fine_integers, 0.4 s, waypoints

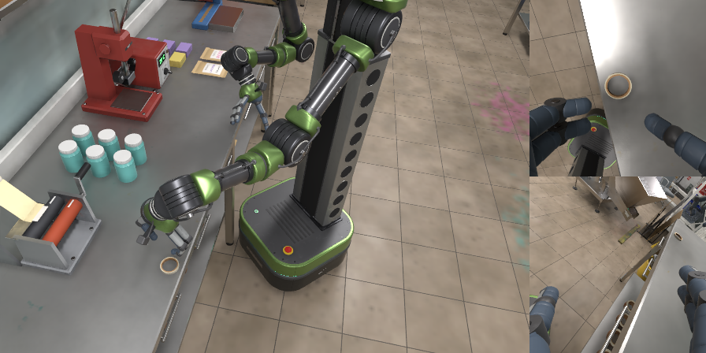R 283 -14 87, 43 75 -50, 84 -13 53, 126, tips 0 -75 146, 12 74 147, -12 74 147. L 741 295 104, 0 0 -100, 50 -87 0, 52, tips 0 35 132, 12 -34 133, -12 -34 133. Camera 905 896 980, -42 -55 -72, -83 56 6
28292,-1405,8693,-16889,-19283,-14534,12610,0,-7490,14557,1151,7371,14671,-1152,7371,14671,74098,29525,10368,-30333,-8089,-11,5173,0,3521,13210,1151,-3362,13329,-1151,-3362,13329

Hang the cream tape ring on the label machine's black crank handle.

28261,-1405,8579,-16874,-19287,-14540,12610,0,-7483,14560,1151,7361,14675,-1151,7361,14675,74268,29464,125,-30334,-8044,19,5189,0,3535,13244,1151,-3406,13396,-1152,-3406,13396
